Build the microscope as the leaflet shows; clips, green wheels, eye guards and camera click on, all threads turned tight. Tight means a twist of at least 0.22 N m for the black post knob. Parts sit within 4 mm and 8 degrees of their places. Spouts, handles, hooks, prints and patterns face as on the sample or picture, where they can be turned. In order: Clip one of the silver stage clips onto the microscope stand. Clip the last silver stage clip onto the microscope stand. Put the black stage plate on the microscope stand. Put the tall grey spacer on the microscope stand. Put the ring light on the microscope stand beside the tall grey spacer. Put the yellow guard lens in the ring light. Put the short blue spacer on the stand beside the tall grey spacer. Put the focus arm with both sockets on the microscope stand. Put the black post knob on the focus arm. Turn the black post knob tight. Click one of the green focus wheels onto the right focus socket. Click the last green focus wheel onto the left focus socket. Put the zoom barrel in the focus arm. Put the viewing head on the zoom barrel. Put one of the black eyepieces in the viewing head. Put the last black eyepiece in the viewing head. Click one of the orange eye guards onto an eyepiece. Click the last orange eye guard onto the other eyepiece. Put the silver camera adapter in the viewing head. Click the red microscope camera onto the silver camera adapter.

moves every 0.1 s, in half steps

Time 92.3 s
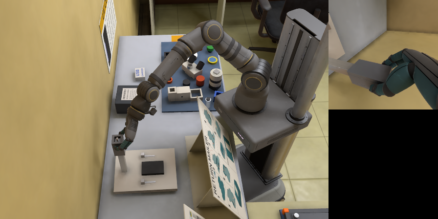C550 R454749424432573496506500400035t513514604i517561605m504561605e537688502

R500566500
R500566500
R500566500
R500566500
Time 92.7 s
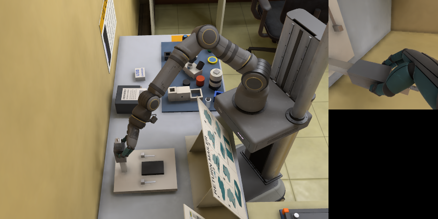C550 R454761424432573496506500400035t513514604i517561605m504561605e533692501

R500566500502500501500
R500566500
R500562500
R500558500
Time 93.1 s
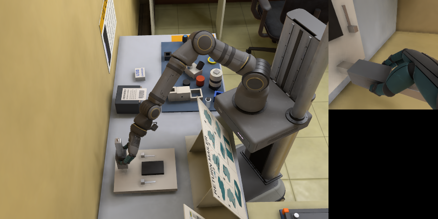C550 R454772424432573497506501400035t513514604i517561605m504561605e530696500

R498550501
R501542502
R500532500
R500524500
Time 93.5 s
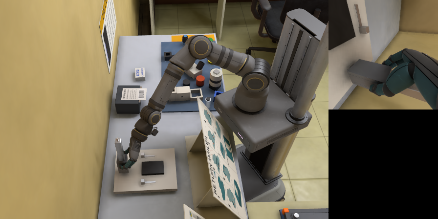C550 R454781424432573497506501400035t513514604i517561605m504561605e528701499

R500518500
R500512500
R500508500
hold
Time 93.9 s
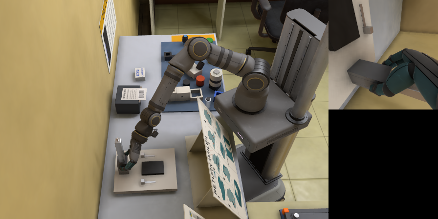C550 R454783424432573497506501400035t513514604i517561605m504561605e527702498

R500502500500498500500
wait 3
Rt501512498i500493499m500495499
Rt500501500i500499500m500499500
Rt500499500i500501500m500501500
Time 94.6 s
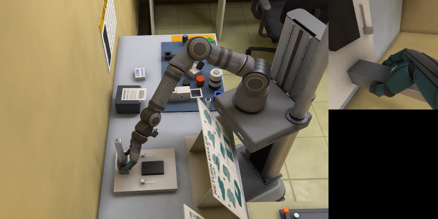C550 R454783424432573496507501400038t513512605i517562605m504562605e527703499

Rt500499500i500502500m500502500
R499502502t500499500i500502500m500503500
Rt500498500i500503500m500503500
Rt500494500i500507500m500507500
Rt500496500
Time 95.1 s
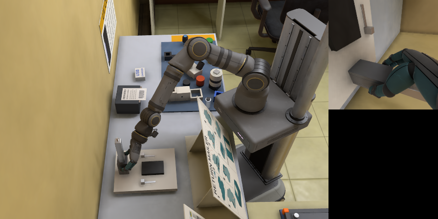C550 R454783424432573496507501400044t513510605i517566605m504566605e526703499

hold
hold
Rm500501500
Rt500501500
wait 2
R515482500
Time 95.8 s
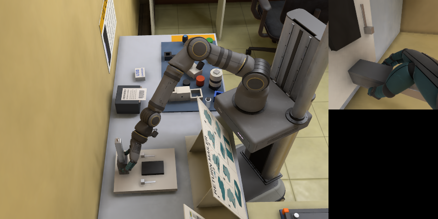C550 R454783424432573496507501400050t513508605i517570605m503570605e526703499

R530466502
R543446504
R545434506500502500500t500497500i500503500m500503500
R540412507
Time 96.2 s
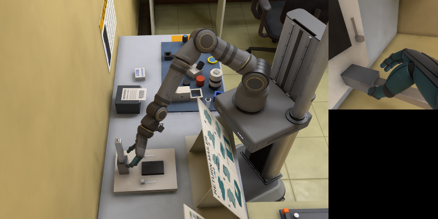C550 R461773425431573496506501400052t513507605i517571605m503572605e532694499

R532394511499504498500
R524378518499504498500
R516374527499506498500
R507382546499510498500
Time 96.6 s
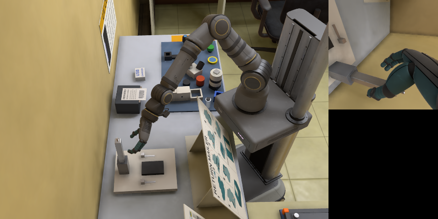C550 R465752428432573498503501400055t513506605i517573605m503573605e543682503

R497396568501516498500
R485430594501524496500
R478466610500530494500
R472502620498532494500
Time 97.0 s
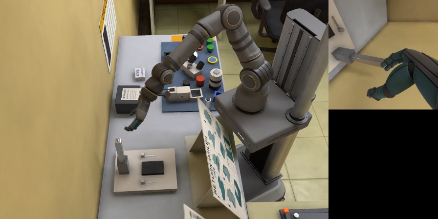C550 R463741446434575509488501401055t513506605i517573605m503573605e553676510

R473522624498534494500
R478536625498534494500
R484540623498534494500
R490540624499532496500
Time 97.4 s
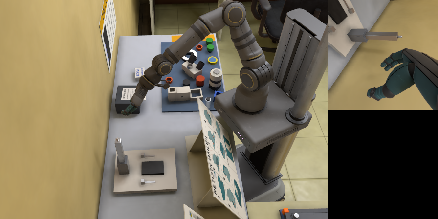C550 R459747468440577521468500405055t513506605i517573605m503573605e557675514

R497538626499532496500
R503536626499532496500
R507534627498532494500
R511534626498532494500
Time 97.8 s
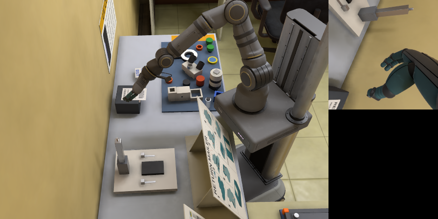C550 R460753488446579530452500412055t513506605i517573605m503573605e561676519

R515534625496534495500
R519534624496534495500
R521534625497534497500
R523534624497532497500
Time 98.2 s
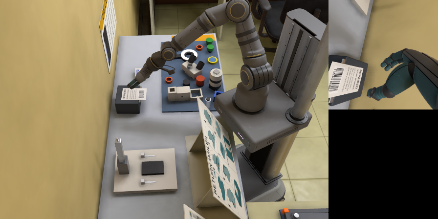C550 R464760514457581539433500426055t513506605i517573605m503573605e565677523

R527534623497532497500
R531532622496532495500
R533534622496532495500
R537534621497532497500
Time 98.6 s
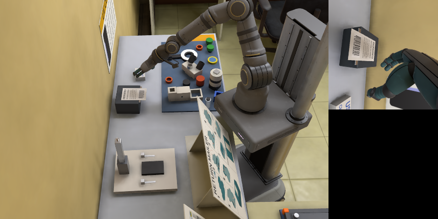C550 R469765534466583544421500438055t513506605i517573605m503573605e568679528

R539534620497532497500
R543534619495534497500
R544534618495534497500
R548534617495534497500
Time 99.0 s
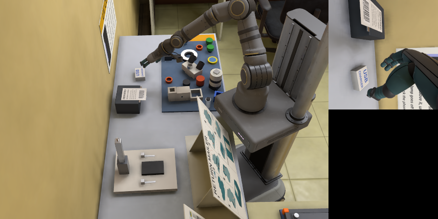C550 R478772559478585547409500458055t513506605i517573605m503573605e571682533

R552534616495534497500
R554534614496534499500
R555534611496532499500
R556532607496532499500
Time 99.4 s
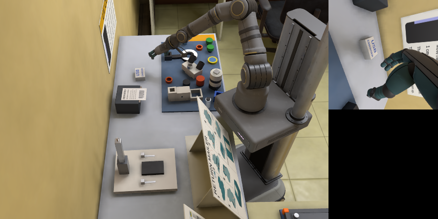C550 R487778577487587548403500475055t513506605i517573605m503573605e574687539

R556532600496530499500
R549530584498526499500
R540530567498520499500
R523528543499514498500
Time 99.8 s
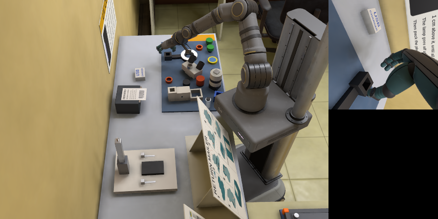C550 R497784594496588547400500493055t513506605i517573605m503573605e576692543

R509526523
R500518506
hold
hold
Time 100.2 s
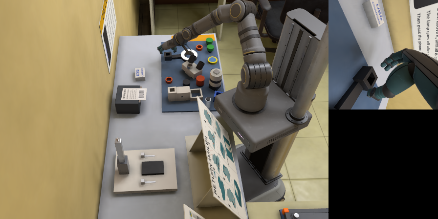C550 R498787596498588547400500495055t513506605i517573605m503573605e575694545

hold
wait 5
R498510501500498500500
R497522503
R498532507
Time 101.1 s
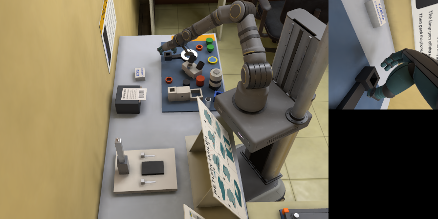C550 R498790597497588547400500494055t513506605i517573605m503573605e575696545

R498532509
R498528507
R497520505
hold
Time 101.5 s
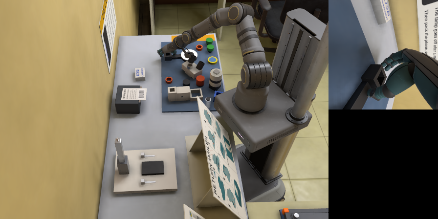C550 R498795598497588547400500494055t513506605i517573605m503573605e574700548

hold
R499500498
Rt500503500i500497500m500497500
Rt500505500i500495500m500495500
hold
Rt500504500i500495500m500495500
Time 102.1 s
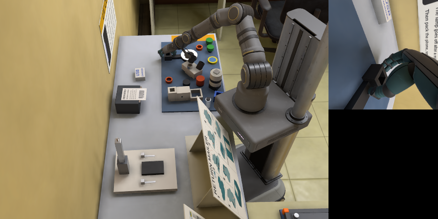C550 R498795598497588547400500494049t513508605i517570605m503570605e574700548

Rt500504500i500495500m500495500
Rt500504500i500495500m500495500
Rt500504500i500495500m500495500
Rt500504500i500495500m500495500
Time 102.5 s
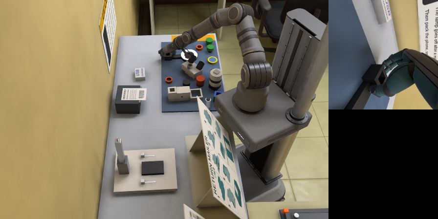C550 R498795598497588547400500494039t513513605i517564605m504565605e574700548

Rt500499500i501500500m500498500
Rt501513498i500493499m500497499
Rt502526493i500485496m500493497
Rt503536487i499478493m500489496
Rt503534488
Rt503534488i499477493m500487497
hold
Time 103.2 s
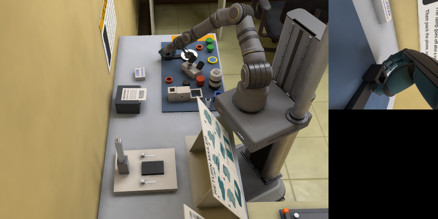C550 R498795598497588547400500494034t513516604i517562605m503562605e574700548

Rm501487496
hold
hold
R498478499
R496452501
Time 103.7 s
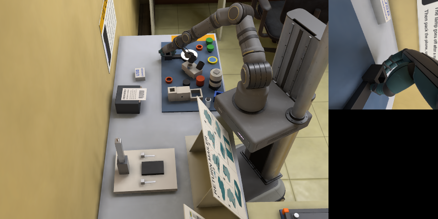C550 R498793598497588547400500494034t514515605i517562605m504562605e574700548

R486418502
R477396500500500500500
R460388483
R445396460
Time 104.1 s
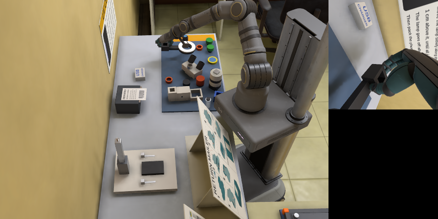C550 R494778598497588547400500494034t514515605i517562605m504561605e575691543

R429418433
R421440414
R416456403t500535487
R416464397
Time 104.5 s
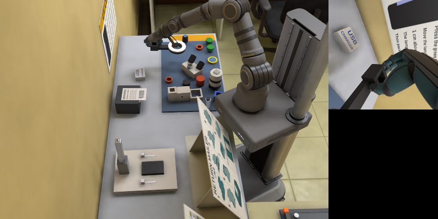C550 R479765582497588547400500494034t514515605i517562605m504561605e565682531

R418468395
R420470394
R423468393
R427468390
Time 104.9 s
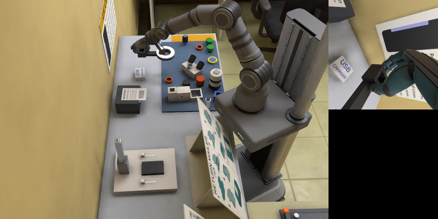C550 R466760566497588547400500494034t514515605i517562605m504562605e554679516

R433468384e460492412
R438468380e466494412
R446468376e476496415
R454468376e485496419
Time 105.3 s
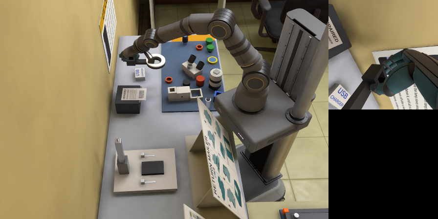C550 R455755545497588547400500494034t513515605i517562605m504562605e548677501

R465468373e494496423
R475466370e504494426
R485466367e511494430
R491466367e517494435
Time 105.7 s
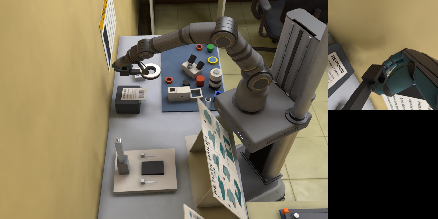C550 R450748519497588547400500494034t513515605i517562605m504562605e548676488

R497468368499498498500e518494441
R500470369e520496446
R502470368e519498451
R504470370
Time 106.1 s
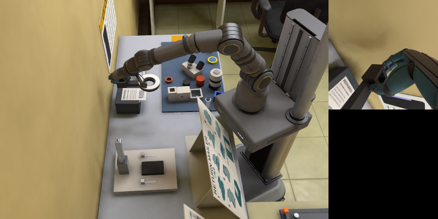C550 R450743496497588547400500493034t513515605i517562605m504562605e551675477

R504468368
R502470370
R502470368t500535487m500488497
R500470369
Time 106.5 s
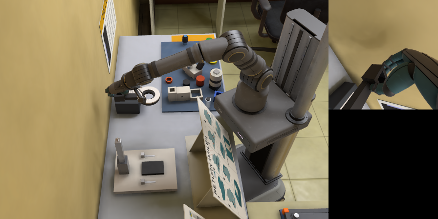C550 R450738472497588547400500493034t513515605i516562605m503562605e553677470

R500470369
R500470371
R500470371
R502470370
